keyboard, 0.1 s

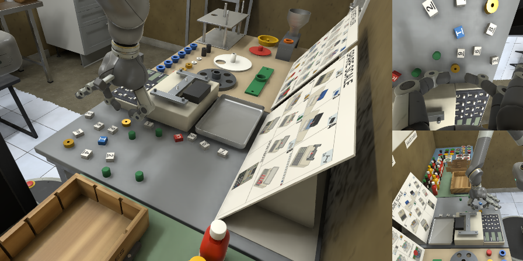R -165 424 588, -13 99 7, -89 -14 44, 28, tips 0 -27 157, 30 124 157, 0 25 160, -30 123 159. Camera 470, 4 63 78, 100 -7 0

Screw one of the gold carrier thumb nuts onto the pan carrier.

> f1
